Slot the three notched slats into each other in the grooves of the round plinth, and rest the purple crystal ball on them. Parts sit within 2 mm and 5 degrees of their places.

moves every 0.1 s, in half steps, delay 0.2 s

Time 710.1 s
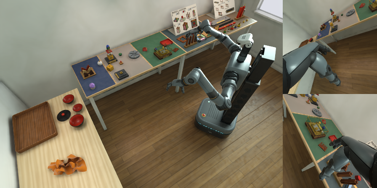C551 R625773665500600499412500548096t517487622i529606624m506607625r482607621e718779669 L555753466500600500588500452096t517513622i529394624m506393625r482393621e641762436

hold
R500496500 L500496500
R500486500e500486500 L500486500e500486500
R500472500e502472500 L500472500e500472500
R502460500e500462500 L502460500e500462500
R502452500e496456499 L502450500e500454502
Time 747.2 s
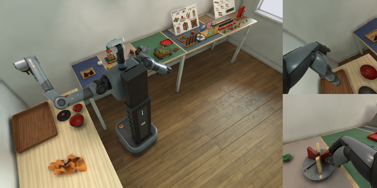C551 R471807663440576523524490597006t517536623i525558624m506557625r486543556e545783554 L280718482500600500562500422096t517513622i529394623m506393625r482393621e348727422

Rt500499500i500501500m500501500
Rt500499500i500502500m500502500
Rt500499500i500502500
Rt500498500i500502500m500502500
Rt500492500i501508500m500509500r500498504
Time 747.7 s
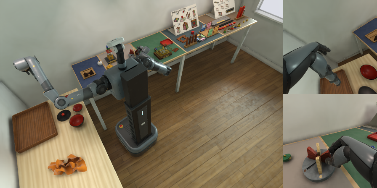C551 R471808663440576523524490597011t517533624i525561625m506559625r486543556e545783554 L280718483500600500562500422096t517513622i529394623m506393625r482393621e348727422

R502496500t500489500i501511500m500512500r500499505
R509482496i501508500r500499505
R514462493r500499505
R502438490500498500500r500499505
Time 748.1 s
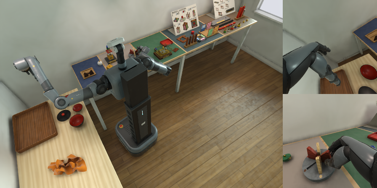C551 R471807663440576523524490597028t517525624i526570625m506569625r487542560e546782554 L280718483500600500562500422096t517513622i529394623m506393625r482393621e348727421

R485420486500496500500m500500499r500499504
R455428473498492500500e510472525
R430444459498488500500e501480529
R419450454498486500500r500500501e494486534
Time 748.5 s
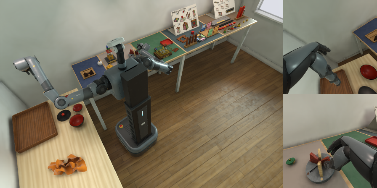C551 R470793660439576522522490597033t517522624i526571625m506572625r487541566e549777557 L280718482500600500562500422096t517513622i529394623m506393625r482393621e348727421

R419452454498484501500e489488538
R417454451498484501500e485488544
R417454451498484501500e483488547
R415456451498484500500e477486554
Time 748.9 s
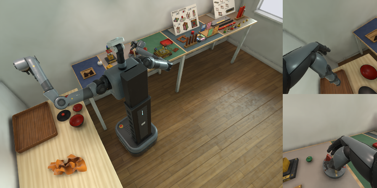C551 R452782650437576513511492599033t517521624i526571625m506571624r487541567e547774565 L280718482500600500562500422096t517513622i529394623m506393625r482393621e348727421

R415462451498484500500e470484557
R414468449498484501500e466486556
R414474449498484501500
R411480450498484500500
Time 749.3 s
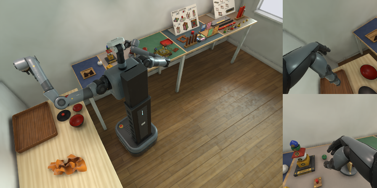C551 R433773639436577505499493600033t517521624i526571625m506571624r487541567e540771578 L280718483500600500562500422096t517513622i529394623m506393625r482393621e348727421

R409484450498484500500
R409492450496484501500
R408498447496482501500
R408504447498482500500
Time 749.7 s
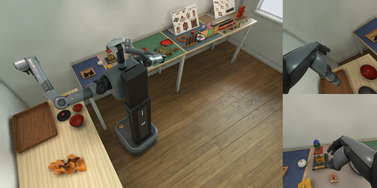C551 R413769627436577496488495599033t517521624i526571625m506571624r487541567e528770590 L280718483500600500562500422096t517513622i529394623m506393625r482393621e348727421

R410510448498484500500
R411518450498484500500
R409524450498484501500e424514517
R411528450498484501500
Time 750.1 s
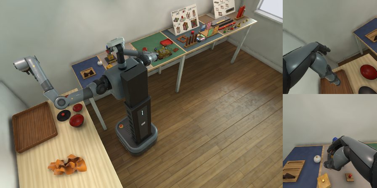C551 R393771615438577486475497597033t517521624i526571625m506571624r487541567e510774597 L280718483500600500562500422096t517513622i529394623m506393625r482393621e348727421

R413532450498484500500
R415538451496484499500
R417542453498486501500
R417546453498486501500
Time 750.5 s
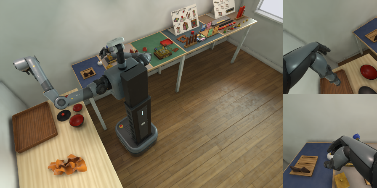C551 R373777603440577477463499593033t517521624i526571625m506571624r487541567e493777598 L280718483500600500562500422096t517513622i529394623m506393625r482393621e348727421

R417546453498486500500e433510488
R424550457498486500500e439506488
R435554464498488500500e451510482
R460552478498494501500e473514483
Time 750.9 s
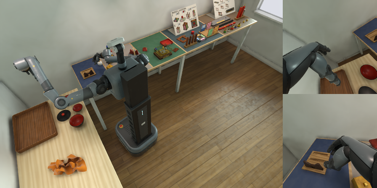C551 R355787592444577470453500588033t517521624i526571625m506571624r487541567e478780595 L280718483500600500562500422096t517513622i529394623m506393625r482393621e348727421

R483542492500498502500e495514486
R498526501
hold
hold
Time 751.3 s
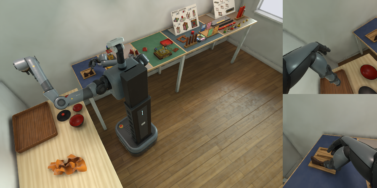C551 R347797587445577467449501586033t517521624i526571625m506571624r487541567e474782592 L280718482500600500562500422096t517513622i529394623m506393625r482393621e348727421

hold
R502502500
hold
R500506500t500506500i499495500m500495500
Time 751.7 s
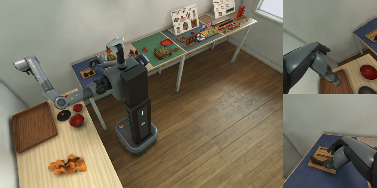C551 R347798588445577467449501586033t517521624i526571625m506571624r487541567e475782592 L280718482500600500562500422096t517513622i529394623m506393625r482393621e348727421

R496518499500498500500
R494528499t500506500i499495500
R498532500t500505500i499494500m500495500
R500534500t500505500i499494500
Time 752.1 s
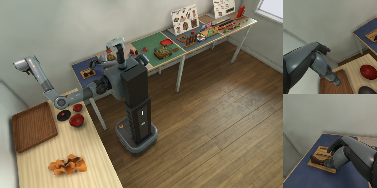C551 R347801587445577466448501586024t517526624i525567625m506567624r487541567e475783591 L280718482500600500562500422096t517513622i529394623m506393625r482393621e348727421

R500530498t500505500i499494500m500495500
R500522498t500505500i499494500m500495500
Rt500505500i499494500m500495500
Rt500505500i499494500m500495500
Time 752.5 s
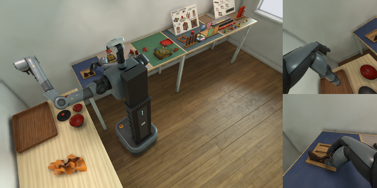C551 R347808587445577466448501586013t517532624i525560625m506562624r487541567e476786589 L280718483500600500562500422096t517513622i529394623m506393625r482393621e348727421

Ri499494499m500495500
Rt500501499i500499499m500495500
Rm500497500
Rt501515495i499492497m500496497r500500499
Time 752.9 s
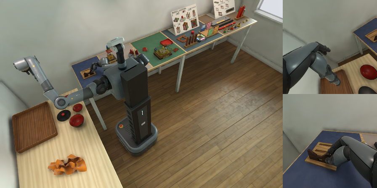C551 R347808587445577466448501586005t517534625i524555625m506556625r487541567e476786589 L280718482500600500562500422096t517513622i529394623m506393625r482393621e348727421

Rt503527490i499486495m500492494r500500497
Rt505534485i498482493m500487492
Rr500500497
R500492500t505531486i498481492r500500497
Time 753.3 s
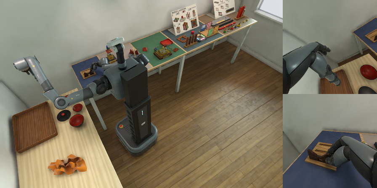C551 R347808587445577466448501586003t516536624i524555625m506556624r487541565e476786589 L280718482500600500562500422096t517513622i529394623m506393625r482393621e348727421

R500480500r500500497
R502460500r500500497
R502442500e493478521
R500430500r500501497e490472524
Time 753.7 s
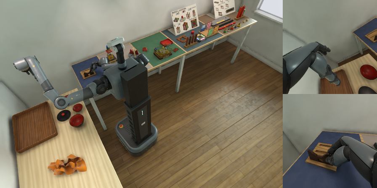C551 R347805587445577466448501586002t516537624i524555625m506555624r487541561e475785590 L280718483500600500562500422096t517513622i529394623m506393625r482393621e348727421

R500424500e487472520
R500432500e488474516
R500448498r500501498
R500470498
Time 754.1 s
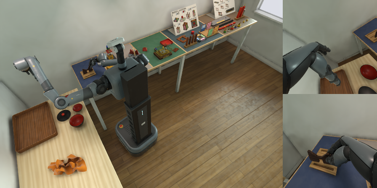C551 R347790587445577466448501586002t516537624i524555625m506555624r487542558e472779595 L280718483500600500562500422096t517513622i529394623m506393625r482393621e348727421

R500486500
hold
hold
hold
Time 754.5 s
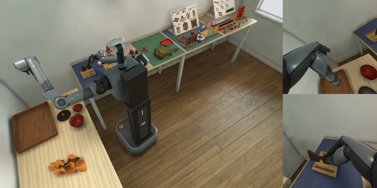C551 R347784587445577466448501586002t516537624i524555625m506555624r486542556e471777595 L280718483500600500562500422096t517513622i529394623m506393625r482393621e348727421

R514488510500498500500
R530472520
R548454532500498502500
R560440543500496502500
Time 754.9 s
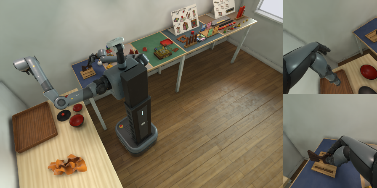C551 R350781590446577466448501585002t516537624i524555625m506555624r486542556e474776597 L280718482500600500562500422096t517513622i529394623m506393625r482393621e348727421

R567434547500496502500e559468528
R571434548500496502500
R572438550500494500500
R574444553500494500500
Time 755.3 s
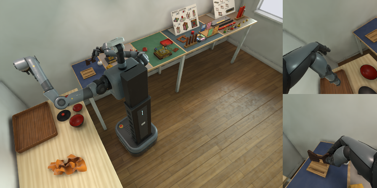C551 R364767600445576464446500584002t516537624i524555625m506555624r486542556e487770602 L280718483500600500562500422096t517513622i529394623m506393625r482393621e348727421

R577452555500496502500
R583460559500496502500
R585474559500494500500
R586486560500494500500
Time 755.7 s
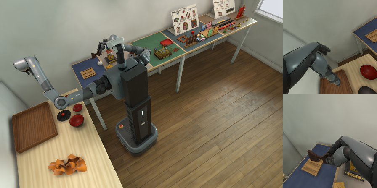C551 R381757612445575462443499582002t516537624i524555625m506555624r486542556e502765604 L280718482500600500562500422096t517513622i529394623m506393625r482393621e348727421

R586498562498494501500
R586510562498494501500e570490475
R586520562t507531485
R582528561500496502500
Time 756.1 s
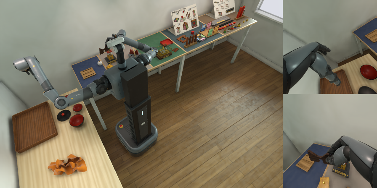C551 R400756626446574459439499579002t516537624i524555625m506555624r486542556e518762599 L280718482500600500562500422096t517513622i529394623m506393625r482393621e348727421

R582532561500494502500
R584532561500494500500
R583532559500496500500
R584534561500496502500
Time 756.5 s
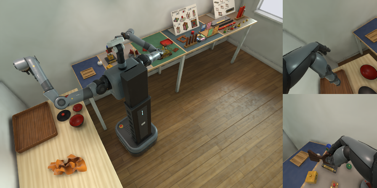C551 R418762639447573458437499577002t517537624i524555625m506555624r486542556e529764593 L280718483500600500562500422096t517513622i529394623m506393625r482393621e348727421

R583534559498494501500
R582532561498494500500
R582532561500494500500
R582532561
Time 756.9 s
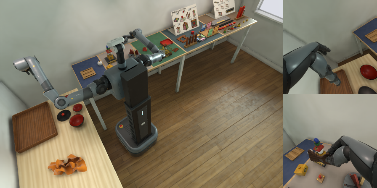C551 R437770652447572455434499575002t517537624i524555625m506555624r486542556e532766589 L280718482500600500562500422096t517513622i529394623m506393625r482393621e348727421

R583532559500496502500
R583532559500494502500
R581532558
R573534555500496500500
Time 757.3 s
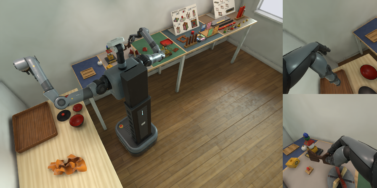C551 R455777665448571453431498573002t517537624i524555625m506555624r486542556e530766591 L280718482500600500562500422096t517513622i529394623m506393625r482393621e348727421

R549536536
R523536518
R509526506t505530486i498480491
R502512500
